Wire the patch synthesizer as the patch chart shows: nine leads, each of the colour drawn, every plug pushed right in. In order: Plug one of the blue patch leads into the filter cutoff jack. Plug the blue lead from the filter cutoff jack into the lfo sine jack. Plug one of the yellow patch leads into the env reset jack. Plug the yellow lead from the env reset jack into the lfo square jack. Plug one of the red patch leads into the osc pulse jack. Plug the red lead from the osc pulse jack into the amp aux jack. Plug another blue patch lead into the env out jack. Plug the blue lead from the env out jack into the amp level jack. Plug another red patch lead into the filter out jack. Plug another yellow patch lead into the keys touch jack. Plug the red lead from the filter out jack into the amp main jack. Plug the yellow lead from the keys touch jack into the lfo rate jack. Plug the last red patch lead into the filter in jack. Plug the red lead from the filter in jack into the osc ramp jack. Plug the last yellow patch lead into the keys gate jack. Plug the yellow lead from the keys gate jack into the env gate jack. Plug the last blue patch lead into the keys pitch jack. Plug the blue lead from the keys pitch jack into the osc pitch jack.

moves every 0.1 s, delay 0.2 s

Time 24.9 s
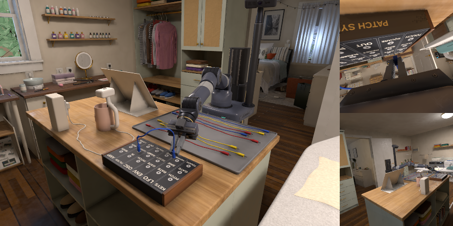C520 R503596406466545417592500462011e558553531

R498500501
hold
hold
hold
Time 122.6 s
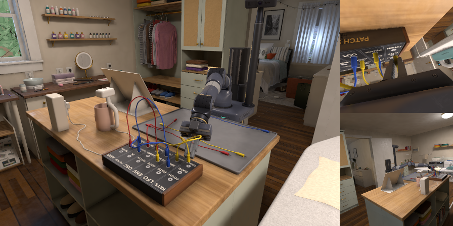C520 R518598406469559426592500462011e565550528

hold
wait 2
R500498502
hold
hold
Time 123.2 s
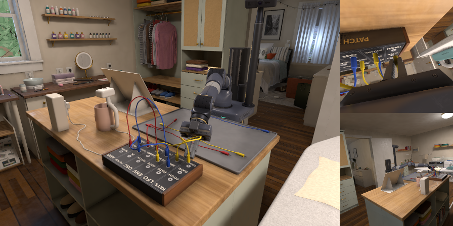C520 R518598406469559426592500462011e565550528

hold
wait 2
R500500501499500500500
R500502501
R500503502
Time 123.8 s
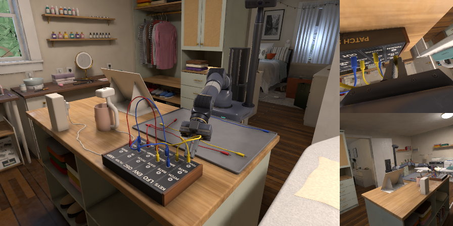C520 R518599406469559425592500462011e565550529

R500504502
R500504501
R500505502
R500506502501500500500
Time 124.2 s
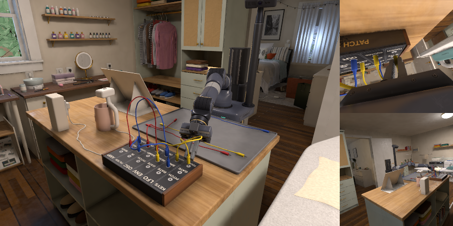C520 R518600406469559425592499462011e565550528

R500508502
R500510502
R500509503502500500500
R500511503
